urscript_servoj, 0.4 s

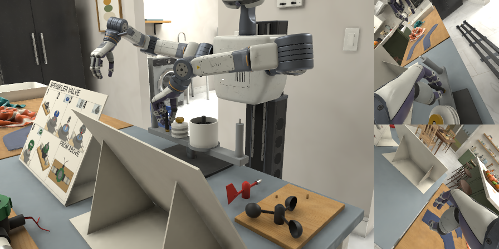R joints 123 78 -102 108 -91 72 -158, 519 -376 253, 0 0 -100, 98 17 0, 37, tips 15 21 124, 24 73 125, 7 73 125, -10 40 66, -22 39 59. L joints 100 33 -102 107 99 -44 -5, 481 -11 113, 0 0 -100, -23 97 0, 9, tips 15 -35 124, 23 -58 124, 6 -59 124, -10 -41 57, -22 -41 51. Torso joints 605. Camera 1124 820 417, -63 -72 -29, -74 67 -3
servoj([2.1429, 1.3539, -1.7805, 1.8890, -1.5816, 1.2617, -2.7602]) # right
rq_move(155) # right
set_thumb([0.015, 0.021, 0.124]) # right
set_index([0.024, 0.073, 0.125]) # right
set_middle([0.007, 0.073, 0.125]) # right
set_ring([-0.010, 0.040, 0.066]) # right
set_little([-0.022, 0.039, 0.059]) # right
servoj([1.7496, 0.5687, -1.7807, 1.8750, 1.7316, -0.7753, -0.0815]) # left
rq_move(232) # left
set_thumb([0.015, -0.035, 0.124]) # left
set_index([0.023, -0.058, 0.124]) # left
set_middle([0.006, -0.059, 0.124]) # left
set_ring([-0.010, -0.041, 0.057]) # left
set_little([-0.022, -0.041, 0.051]) # left
set_torso([0.605])

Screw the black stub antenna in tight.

servoj([2.1431, 1.3556, -1.7802, 1.8889, -1.5806, 1.2618, -2.7621]) # right
set_thumb([0.014, 0.020, 0.124]) # right
set_ring([-0.010, 0.041, 0.066]) # right
set_little([-0.021, 0.039, 0.059]) # right
servoj([1.5017, 0.4459, -1.4650, 1.5724, 2.0344, -1.2557, -0.9737]) # left
rq_move(255) # left
set_thumb([0.015, -0.041, 0.122]) # left
set_index([0.023, -0.056, 0.124]) # left
set_middle([0.006, -0.058, 0.124]) # left
set_ring([-0.010, -0.042, 0.056]) # left
set_little([-0.022, -0.042, 0.051]) # left
